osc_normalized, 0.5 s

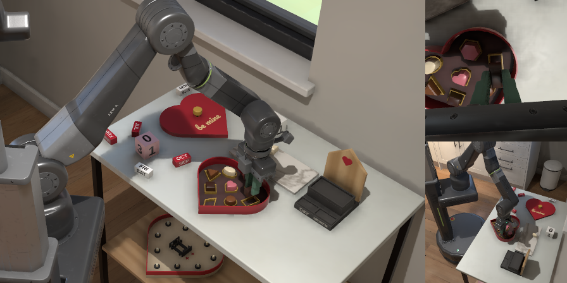R 252 -503 63, 0 1 -100, -83 -56 0, 17. Base. Camera -1076 -381 1360, 76 -1 -65, 4 -100 6

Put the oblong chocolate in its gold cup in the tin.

[-0.002, 0.000, -0.046, 0.000, 0.000, 0.000, 0.81, 0.000, 0.000, 0.000]
